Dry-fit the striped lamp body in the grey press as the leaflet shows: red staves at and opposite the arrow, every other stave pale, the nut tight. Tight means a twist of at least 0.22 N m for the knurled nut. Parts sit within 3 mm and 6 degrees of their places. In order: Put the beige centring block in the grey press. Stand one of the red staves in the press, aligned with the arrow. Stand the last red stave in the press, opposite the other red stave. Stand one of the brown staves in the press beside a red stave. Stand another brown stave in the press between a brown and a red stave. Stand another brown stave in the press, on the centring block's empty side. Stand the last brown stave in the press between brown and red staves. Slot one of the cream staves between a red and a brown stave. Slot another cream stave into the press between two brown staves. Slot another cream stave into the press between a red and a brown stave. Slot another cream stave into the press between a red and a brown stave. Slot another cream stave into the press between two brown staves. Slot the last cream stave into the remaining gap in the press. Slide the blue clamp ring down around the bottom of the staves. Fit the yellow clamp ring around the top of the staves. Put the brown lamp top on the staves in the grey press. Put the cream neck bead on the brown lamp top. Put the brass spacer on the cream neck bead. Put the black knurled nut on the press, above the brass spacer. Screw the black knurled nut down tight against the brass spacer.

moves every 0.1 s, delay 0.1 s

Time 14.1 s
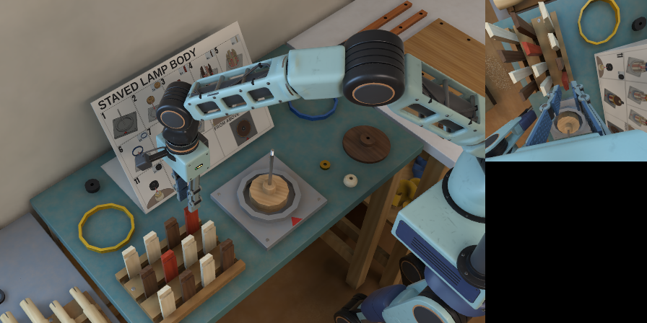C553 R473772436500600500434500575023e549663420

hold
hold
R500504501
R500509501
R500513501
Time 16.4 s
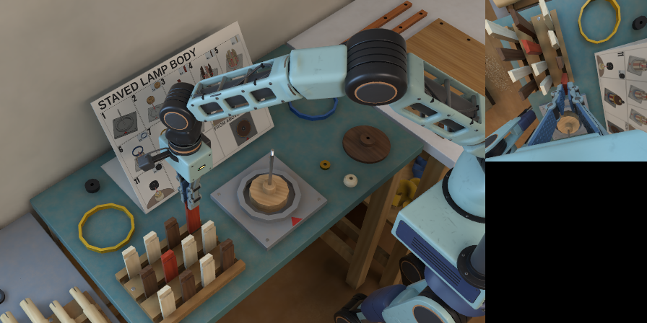C553 R475772437500600500434500575009e551661420

R553485511
R559488511
R560490511
R561494512500499498500
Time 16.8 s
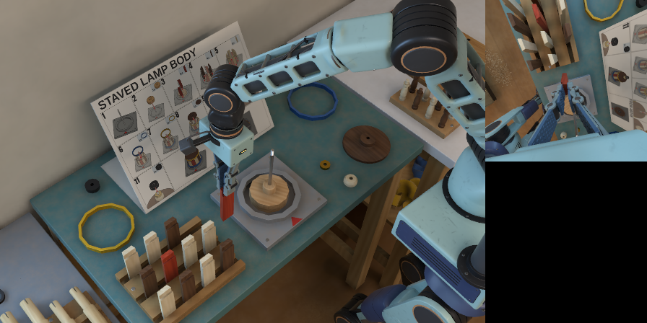C553 R499765442499600500434499575009e572643423

R560498512
R552505511
R542511508
R527517505
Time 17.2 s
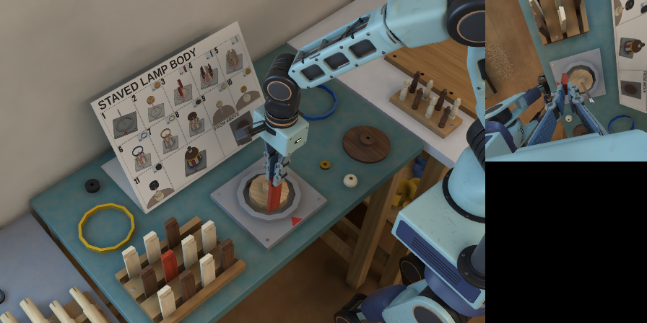C553 R521764447499600500433500575009e584636426

R514518503
R507512502
hold
hold
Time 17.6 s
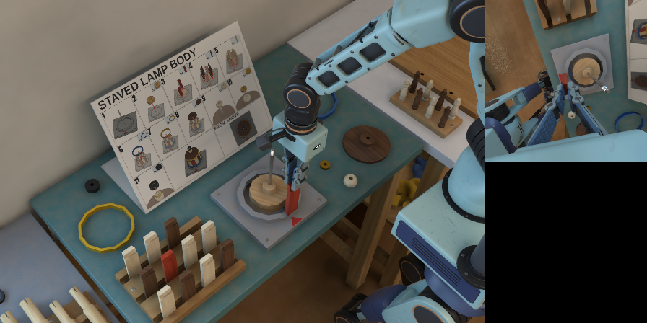C553 R529771448501600500433500574009e584636427

hold
R495501504500499500500
R492501508
R492501508
